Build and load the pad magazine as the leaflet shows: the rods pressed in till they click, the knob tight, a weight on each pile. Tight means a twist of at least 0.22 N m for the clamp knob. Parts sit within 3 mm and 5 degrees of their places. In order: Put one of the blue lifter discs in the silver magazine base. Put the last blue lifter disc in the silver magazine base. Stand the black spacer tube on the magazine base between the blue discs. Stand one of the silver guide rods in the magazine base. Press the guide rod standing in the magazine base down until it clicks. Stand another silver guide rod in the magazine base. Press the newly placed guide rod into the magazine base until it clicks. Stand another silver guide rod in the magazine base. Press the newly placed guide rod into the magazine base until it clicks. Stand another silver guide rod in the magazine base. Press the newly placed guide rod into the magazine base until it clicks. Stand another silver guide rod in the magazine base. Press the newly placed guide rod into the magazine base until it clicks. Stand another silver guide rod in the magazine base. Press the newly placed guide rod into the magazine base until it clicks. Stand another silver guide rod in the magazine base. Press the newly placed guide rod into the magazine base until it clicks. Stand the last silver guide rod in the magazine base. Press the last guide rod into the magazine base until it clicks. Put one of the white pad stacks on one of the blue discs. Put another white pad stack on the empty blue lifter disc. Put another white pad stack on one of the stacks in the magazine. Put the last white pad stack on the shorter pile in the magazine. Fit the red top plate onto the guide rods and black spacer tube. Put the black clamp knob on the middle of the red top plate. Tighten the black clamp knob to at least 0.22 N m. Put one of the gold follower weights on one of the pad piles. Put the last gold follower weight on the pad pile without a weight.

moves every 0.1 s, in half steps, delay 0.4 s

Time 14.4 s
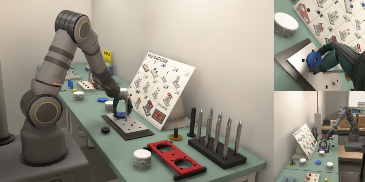C517 R489611540501600500582500557047t513505605i520566605m505565605e454512466

Rt500499500i500501500m500501500
R502498499500500500500i500501500m500501500
R502482499500498500500t500498500i500502500m500502500
R500464504500496500500t500498500i500503500m500503500
R489454526500488500500t500494500i500507500m500507500
R478456555500480500500t500493500i500511500m500513500
R462468584501474502500t500495500m500511500e526516522
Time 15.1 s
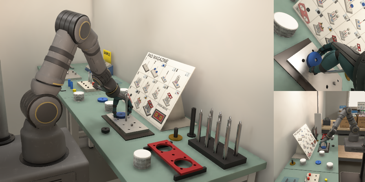C517 R489611540501600500583500556050t513504605i520567605m505566606e455512466

R454480604501470502500t500499500
R450488613501470502500t500502500
R449492616500470500500
R447492617500470500500
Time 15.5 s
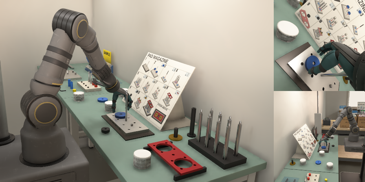C517 R488605544501600499580500561062t512499605i520574606m505573606e453511465

R447492617502470499500
R448492619503470501500
R448492619503470501500
R448492619503470501500
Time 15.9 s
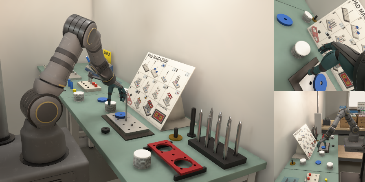C517 R480603561500600499568501573069t513498605i520579606m505580606e459517472

R447492617502468499500
R448494614502470499500
R453500607502470499500
R466516580503474501500
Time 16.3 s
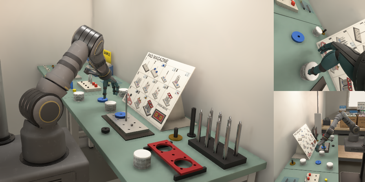C517 R471601581500600499555501583068t513499605i520579606m505580606e462527484

R479530550503478501500
R492528523
hold
hold
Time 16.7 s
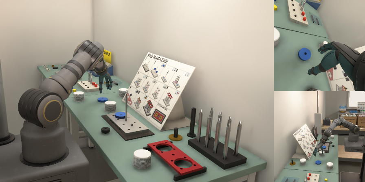C517 R463601600500600499540501592068t513499605i520579606m505580606e459541498

hold
hold
hold
R499512498
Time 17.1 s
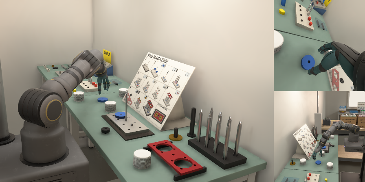C517 R460605607500600500531500595068t513499605i520579606m505580606e457549503

R497528499e504514503
R497542499e505520504
R499548498
R501548497
R501544497
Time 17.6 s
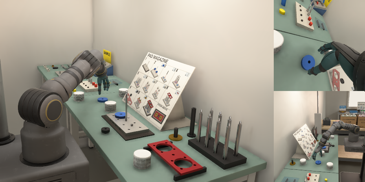C517 R460605607500600500531500595068t513499605i520579606m505580606e457549503

R500528500500498500500
R500514500
hold
hold
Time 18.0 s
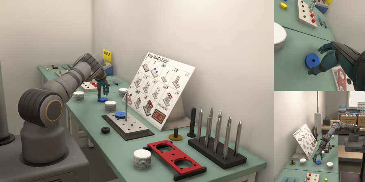C517 R459613607500600500531500595068t513499605i520579606m505580606e458552503

hold
Rt500501500i500498500m500498500
Rt500503500i500496500m500496500
Ri500496500m500496500
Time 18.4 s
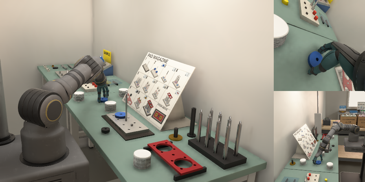C517 R459617607500600500530500595068t513499605i520579606m505580606e458554504

Rt500503500i500496500m500495500
Rt500503500i500496500m500495500
Rt500503500i500496500m500495500
Rt500503500i500496500m500495500
Rt500503500i500496500m500495500
Rt500503500i500496500m500495500
Ri500495500m500498500
Rt500498500i500495500m500500499
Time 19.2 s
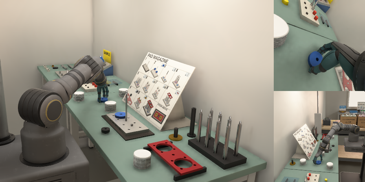C517 R459617607500600500530500595057t513503605i520573605m505573606e458554504

Ri500495500
Rt500502500i500500499m500498500
Rt500509500i500499500m500496500
Rt501514499i500498499m500494499
Ri500496500
Ri499494499m500493498
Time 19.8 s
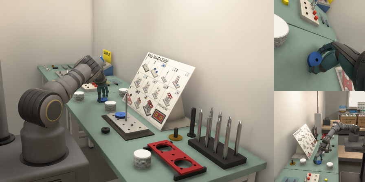C517 R459617607500600500530500595052t513503605i520566606m505569605e458554504

Rm500493499
hold
hold
R503478496
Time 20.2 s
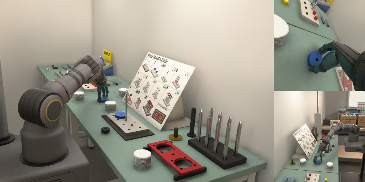C517 R459617607500600500530500595048t513507605i520567605m505568605e458554504

R504456491
R517436464
R532428433500498500500
R544426406e558400414
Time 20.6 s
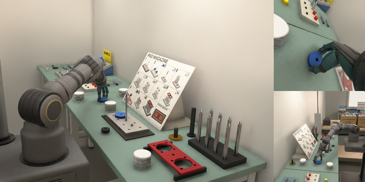C517 R459617607500600500530500595048t513506604i520566605m505567605e458554504

R550426391500496500500
R550426387
R552426386
R550428387498498501500
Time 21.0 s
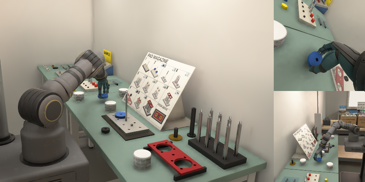C517 R461609603500600500530500595048t513506604i520566605m505567605e461546500

R553428387498496501500
R553428387e510448388
R553426387498496501500e504456386
R553426387e500464386
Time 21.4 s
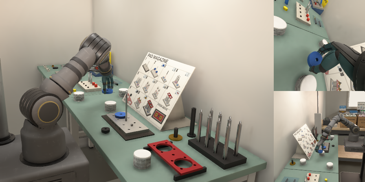C517 R469597585500600501528499596048t513506604i520566605m505567605e468530483

R551426388498496501500e495470389
R551426388t499512500i500495500e495480389
R551426388498496501500e496492391
R553426387e499504394
